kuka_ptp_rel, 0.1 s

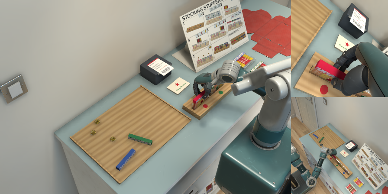R joints -1 53 7 128 44 -83 28, 447 -303 87, -1 2 -100, 100 -5 -1, 16, tips 14 31 124, 23 61 126, 6 62 125, -10 43 56, -22 42 51. Torso joints 718. Base. Camera -89 588 1149, 48 -49 -73, -72 -69 -2

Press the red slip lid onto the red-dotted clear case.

GRIP(24.2)
SET_thumb({thumb_x 0.0, thumb_y -3.2, thumb_z 0.0})
SET_index({index_x 0.0, index_y 3.7, index_z 0.1})
SET_middle({middle_x -0.2, middle_y 3.7, middle_z 0.0})
SET_ring({ring_x 0.3, ring_y -1.4, ring_z 3.9})
SET_little({little_x -0.5, little_y -0.6, little_z 1.6})
